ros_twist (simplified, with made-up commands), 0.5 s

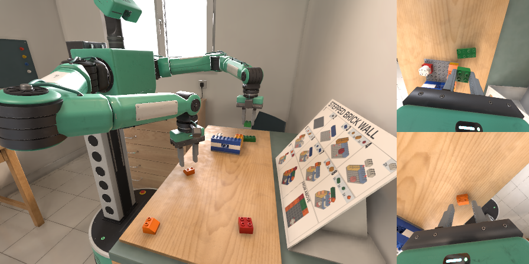R 479 -246 60, 0 0 -100, -66 -75 -1, 44. L 662 71 118, 1 0 -100, 100 -9 1, 31. Base. Camera 690 -795 406, -28 89 -37, 96 30 -1

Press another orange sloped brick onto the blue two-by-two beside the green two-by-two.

right_twist: {linear: {x: 0.000, y: -0.001, z: 0.000}, angular: {x: 0.00, y: 0.00, z: 0.00}}
right_gripper: {position: 0.044}
left_twist: {linear: {x: -0.144, y: -0.167, z: 0.003}, angular: {x: 0.01, y: 0.01, z: 0.06}}
left_gripper: {position: 0.021}
cmd_vel: {linear: {x: 0.000, y: 0.000}, angular: {z: 0.000}}
